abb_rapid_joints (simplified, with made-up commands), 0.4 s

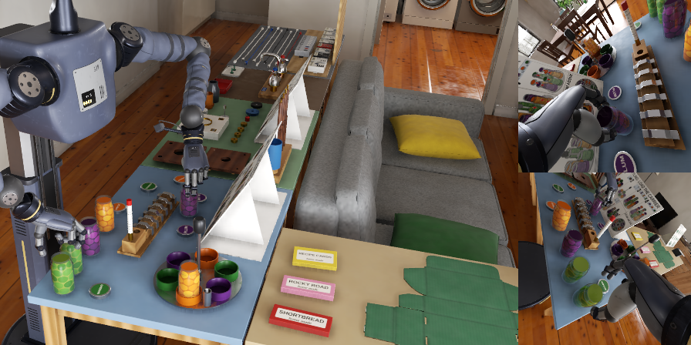R joints 30 107 -91 142 47 -7 -2, 210 -293 132, 0 0 -100, 58 82 0, 67, tips 15 6 124, 24 87 125, 6 88 125, -10 40 66, -21 39 59. L joints 52 70 -96 132 38 -34 20, 331 172 94, 0 0 -100, -54 84 0, 44, tips 15 -17 125, 24 -76 126, 6 -75 125, -10 -40 62, -21 -39 56. Torso joints 770. Base. Camera 1057 -1274 1034, -29 83 -48, 93 36 7
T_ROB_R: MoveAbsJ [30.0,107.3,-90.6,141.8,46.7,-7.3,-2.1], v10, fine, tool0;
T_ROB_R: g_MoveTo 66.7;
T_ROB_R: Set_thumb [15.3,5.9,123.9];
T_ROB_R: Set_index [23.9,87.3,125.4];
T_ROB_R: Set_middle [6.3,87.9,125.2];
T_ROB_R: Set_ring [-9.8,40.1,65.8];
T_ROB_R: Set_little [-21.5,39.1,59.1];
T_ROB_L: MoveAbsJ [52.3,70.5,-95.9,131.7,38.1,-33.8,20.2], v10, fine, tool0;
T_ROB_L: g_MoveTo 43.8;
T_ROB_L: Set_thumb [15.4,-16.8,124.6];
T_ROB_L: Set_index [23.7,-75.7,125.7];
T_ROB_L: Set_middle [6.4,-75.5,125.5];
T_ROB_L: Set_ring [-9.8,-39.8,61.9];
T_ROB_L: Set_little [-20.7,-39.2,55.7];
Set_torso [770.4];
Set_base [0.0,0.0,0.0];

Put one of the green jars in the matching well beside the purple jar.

T_ROB_R: MoveAbsJ [29.5,107.5,-90.1,141.8,47.0,-7.2,-2.3], v10, fine, tool0;
T_ROB_R: Set_thumb [15.3,6.0,123.9];
T_ROB_R: Set_index [23.9,87.5,125.4];
T_ROB_R: Set_middle [6.3,88.0,125.2];
T_ROB_R: Set_ring [-9.8,40.0,65.8];
T_ROB_R: Set_little [-21.2,39.1,58.9];
T_ROB_L: MoveAbsJ [64.8,62.3,-92.2,134.3,49.9,-46.1,23.7], v300, fine, tool0;
T_ROB_L: g_MoveTo 28.8;
T_ROB_L: Set_thumb [16.3,-32.7,122.3];
T_ROB_L: Set_index [22.8,-66.5,124.5];
T_ROB_L: Set_middle [6.4,-67.2,123.5];
T_ROB_L: Set_ring [-9.8,-40.2,57.6];
T_ROB_L: Set_little [-20.8,-39.7,52.7];
